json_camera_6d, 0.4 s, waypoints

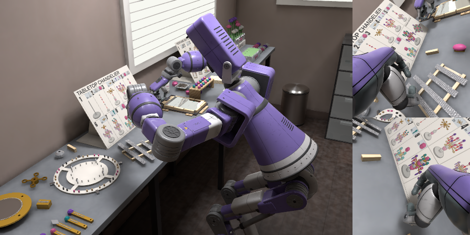R -96 -83 1841, 3 89 45, -93 19 -32, 10, tips 17 29 107, 18 66 108, 6 44 74, -10 40 66. L -165 30 1466, 0 88 48, 31 45 -84, 11, tips 18 -29 107, 18 -66 108, 6 -44 74, -10 -41 66. Base. Camera 827, -3 -89 -45
{"right": {"position": [-0.096, -0.083, 1.841], "rotation": [0.371, 0.408, -0.834, -0.928, 0.193, -0.319], "gripper": 0.010, "thumb": [0.017, 0.029, 0.107], "index": [0.018, 0.066, 0.108], "middle": [0.006, 0.044, 0.074], "ring": [-0.010, 0.040, 0.066]}, "left": {"position": [-0.165, 0.030, 1.466], "rotation": [0.951, -0.148, 0.273, 0.311, 0.453, -0.835], "gripper": 0.011, "thumb": [0.018, -0.029, 0.107], "index": [0.018, -0.066, 0.108], "middle": [0.006, -0.044, 0.074], "ring": [-0.010, -0.041, 0.066]}, "base": [0.000, 0.000, 0.000]}

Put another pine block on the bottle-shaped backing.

{"right": {"position": [-0.128, -0.045, 1.767], "rotation": [0.749, 0.275, -0.603, -0.662, 0.351, -0.662], "gripper": 0.011, "thumb": [0.017, 0.029, 0.107], "index": [0.017, 0.065, 0.108], "middle": [0.006, 0.044, 0.074], "ring": [-0.010, 0.040, 0.065]}, "left": {"position": [-0.165, 0.030, 1.466], "rotation": [0.951, -0.149, 0.272, 0.310, 0.454, -0.835], "gripper": 0.011, "thumb": [0.018, -0.029, 0.107], "index": [0.018, -0.065, 0.108], "middle": [0.006, -0.044, 0.073], "ring": [-0.010, -0.041, 0.066]}, "base": [0.000, 0.000, 0.000]}
